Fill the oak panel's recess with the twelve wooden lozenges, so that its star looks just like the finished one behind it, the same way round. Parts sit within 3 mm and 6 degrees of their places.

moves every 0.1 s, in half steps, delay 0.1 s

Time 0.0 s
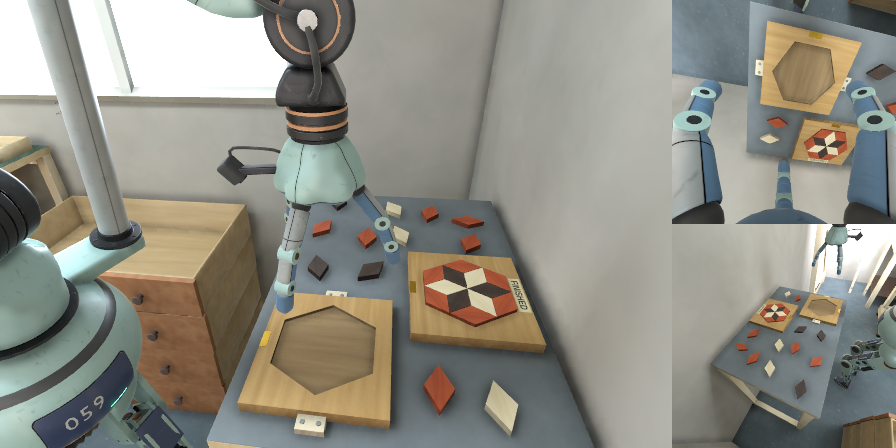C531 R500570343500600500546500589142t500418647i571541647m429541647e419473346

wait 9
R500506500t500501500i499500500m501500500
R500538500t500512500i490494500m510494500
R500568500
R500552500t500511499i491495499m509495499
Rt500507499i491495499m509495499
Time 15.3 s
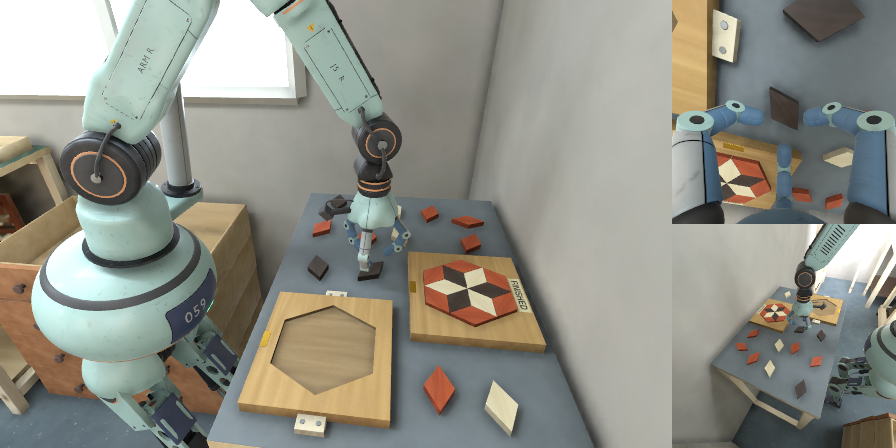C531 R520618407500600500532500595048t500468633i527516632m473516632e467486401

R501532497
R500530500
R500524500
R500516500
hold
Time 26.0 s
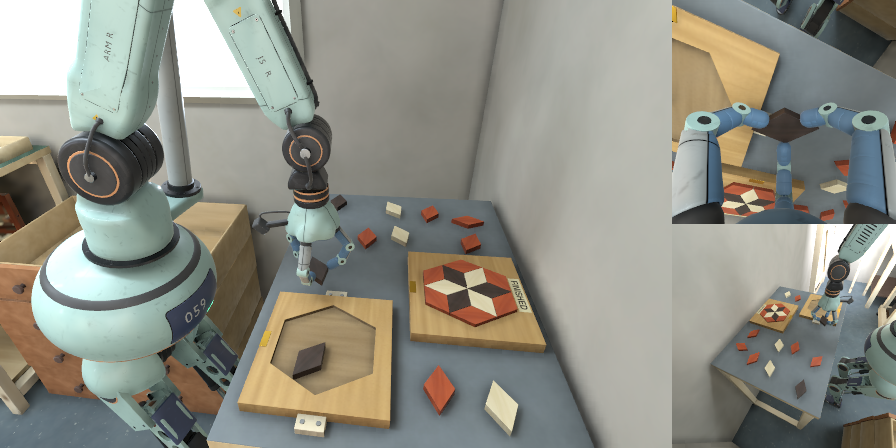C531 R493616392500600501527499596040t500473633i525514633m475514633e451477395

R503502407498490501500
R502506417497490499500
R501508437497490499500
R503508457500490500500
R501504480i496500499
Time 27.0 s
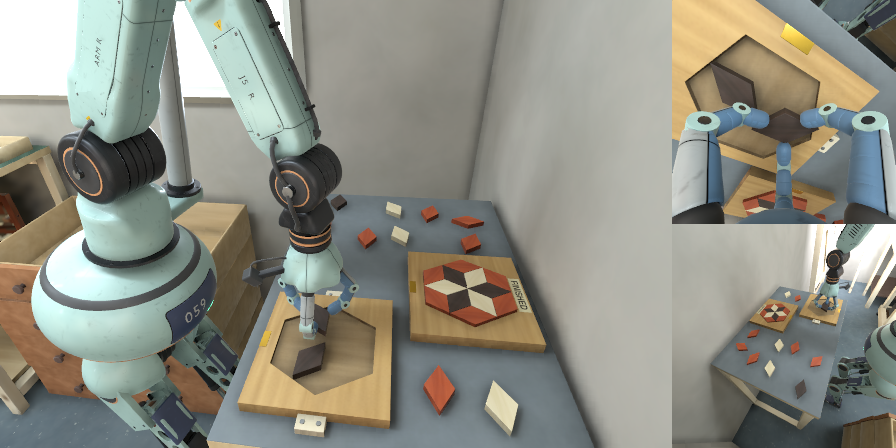C531 R494617365500600500514500599040t500473633i524514633m475514633e453480384

R498514501
R498518501499502498500
R500518500
R500518500
R500516500t500501499i498500499m503499499
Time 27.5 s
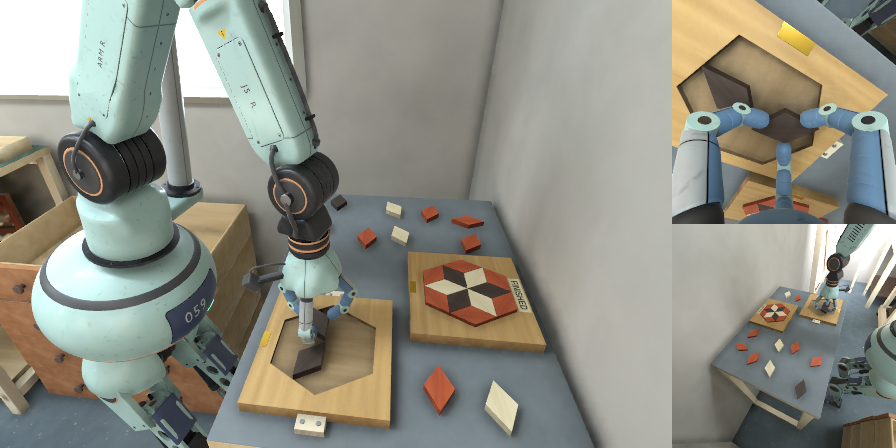C531 R494621365501600499516501599040t500473633i524514633m475514633e456481384

R500510500i499500500m501500500
Rt500499500i501501500m499501500
Rt500497500i502501500m497501500
hold
Rt500497500i502501500m499500500
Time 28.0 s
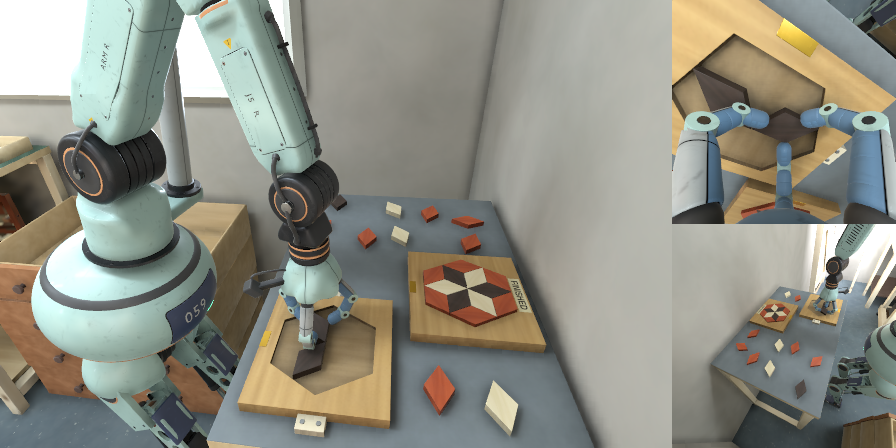C531 R494623365501600499516501599042t500473633i525515633m474515633e458482383

hold
hold
R501490502t500498500i501500499m500501499
R503478505
R511474517500502500500
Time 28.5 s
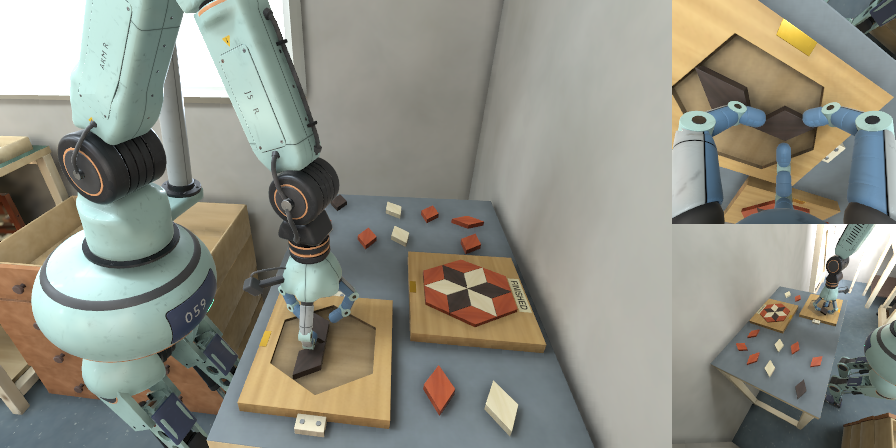C531 R494621366501600499516501599046t500469633i527516633m473516633e457482383

R521476532500504500500
R533486553500506500500
R543494568
R549500580501504502500
R554500589501504502500
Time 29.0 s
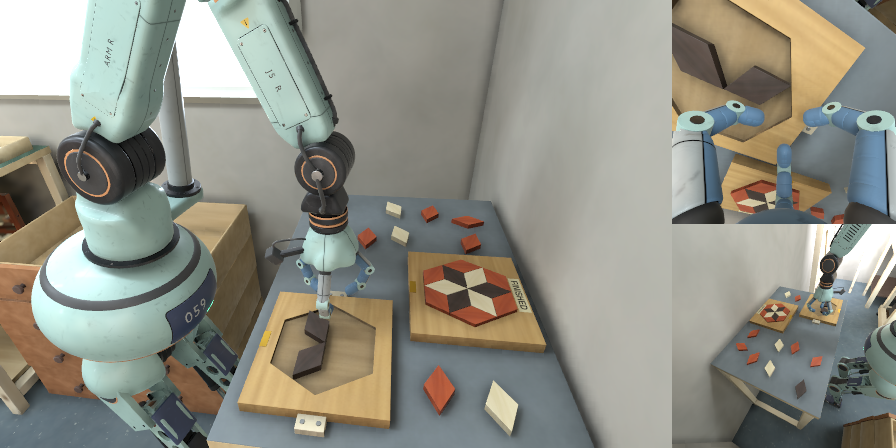C531 R502617379501600498519501598047t500468633i527516632m473516632e456480389

R556500590502504499500
R557500592502504499500
R556502590503506501500
R558500591
R557500589502504499500
